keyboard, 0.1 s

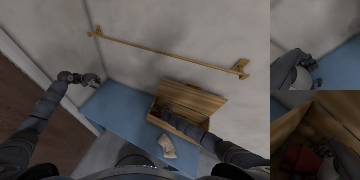R 234 801 368, 1 100 1, 45 -1 89, 64, tips 15 7 124, 21 87 125, 4 86 125, -13 86 122, -27 89 109. L -273 558 478, 14 99 8, -45 14 -88, 24, tips 15 -27 124, 21 -66 125, 4 -66 126, -13 -66 122, -28 -69 109. Base. Head 0 52. Camera 836, 0 79 61, 100 0 0

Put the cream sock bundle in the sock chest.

-
